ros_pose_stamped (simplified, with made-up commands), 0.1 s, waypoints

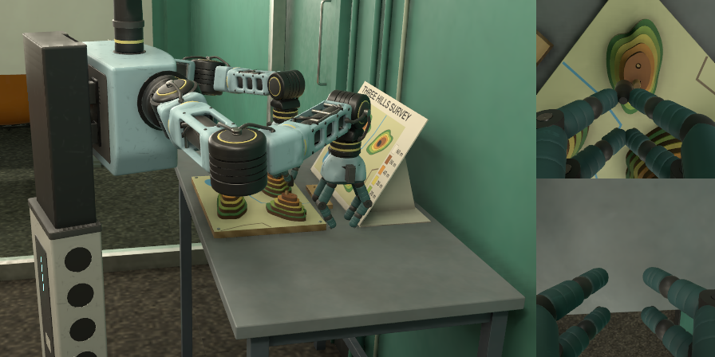R 339 -402 966, 0 0 -100, 95 -31 0, 26, tips 18 -21 131, 19 21 131, -19 21 131, -19 -21 131. L 413 -51 933, 1 0 -100, -89 -45 0, 7, tips 19 10 131, 19 -13 131, -19 -6 130, -19 6 130. Base. Camera -436 -1490 1521, 46 82 -34, 88 -48 3
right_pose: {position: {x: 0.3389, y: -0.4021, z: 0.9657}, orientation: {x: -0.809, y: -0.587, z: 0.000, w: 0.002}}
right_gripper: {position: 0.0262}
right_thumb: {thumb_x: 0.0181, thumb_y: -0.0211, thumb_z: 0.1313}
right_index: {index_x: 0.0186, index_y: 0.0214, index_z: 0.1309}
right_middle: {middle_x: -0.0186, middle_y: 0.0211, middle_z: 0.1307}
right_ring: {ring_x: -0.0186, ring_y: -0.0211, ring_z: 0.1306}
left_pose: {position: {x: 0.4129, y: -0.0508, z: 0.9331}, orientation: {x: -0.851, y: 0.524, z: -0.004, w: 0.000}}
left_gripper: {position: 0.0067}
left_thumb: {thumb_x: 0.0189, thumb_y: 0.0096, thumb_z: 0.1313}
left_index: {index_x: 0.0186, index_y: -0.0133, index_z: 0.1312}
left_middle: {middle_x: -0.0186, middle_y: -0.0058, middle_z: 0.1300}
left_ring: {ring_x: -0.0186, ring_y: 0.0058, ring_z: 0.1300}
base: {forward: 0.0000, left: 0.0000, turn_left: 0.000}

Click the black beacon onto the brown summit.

right_pose: {position: {x: 0.3391, y: -0.4018, z: 0.9658}, orientation: {x: -0.806, y: -0.591, z: -0.001, w: 0.000}}
right_gripper: {position: 0.0261}
right_thumb: {thumb_x: 0.0185, thumb_y: -0.0213, thumb_z: 0.1308}
right_middle: {middle_x: -0.0186, middle_y: 0.0207, middle_z: 0.1306}
right_ring: {ring_x: -0.0186, ring_y: -0.0204, ring_z: 0.1304}
left_pose: {position: {x: 0.4029, y: -0.0544, z: 0.9304}, orientation: {x: -0.851, y: 0.524, z: 0.000, w: -0.002}}
left_gripper: {position: 0.0000}
left_thumb: {thumb_x: 0.0189, thumb_y: 0.0056, thumb_z: 0.1303}
left_index: {index_x: 0.0186, index_y: -0.0063, index_z: 0.1292}
left_middle: {middle_x: -0.0186, middle_y: -0.0027, middle_z: 0.1289}
left_ring: {ring_x: -0.0186, ring_y: 0.0027, ring_z: 0.1289}
base: {forward: 0.0001, left: 0.0001, turn_left: 0.000}
